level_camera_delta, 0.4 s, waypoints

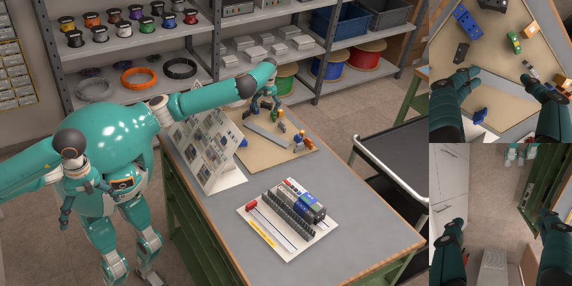R -309 830 649, 0 100 0, 74 0 67, 126, tips 0 -75 146, 12 74 147, -12 74 147. L 263 1111 1472, 6 100 4, 95 -4 -31, 69, tips 0 44 146, 12 -42 147, -12 -42 146. Base. Camera 1215, 1 67 74, 100 -2 0

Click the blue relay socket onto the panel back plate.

R500500500500500500500 L472516579498578506501t500500500i500500500m500500500 B501500500
